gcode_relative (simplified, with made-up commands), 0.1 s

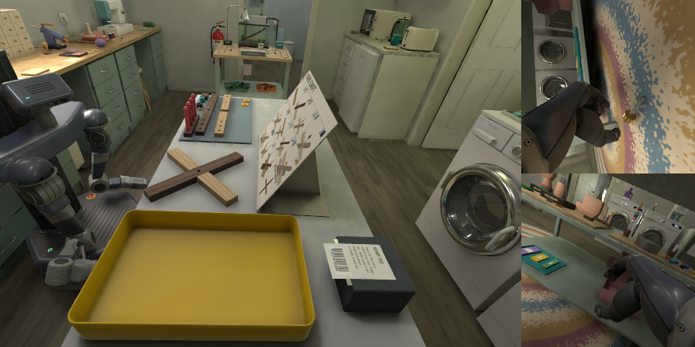R 388 -345 377, 38 36 -85, 88 14 45, 54, tips 15 12 124, 24 81 125, 6 81 125, -10 40 66, -21 39 59. L 403 311 76, 56 41 -72, -59 81 0, 28, tips 15 -17 124, 15 -76 125, 6 -44 74, -10 -40 66, -22 -39 60. Base. Camera 799 -944 1276, 6 81 -58, 100 -2 6

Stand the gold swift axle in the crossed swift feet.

T2 G91 G1 X3.9 Y2.5 Z-10.7 A0.0 B0.0 C0.2 S28.1
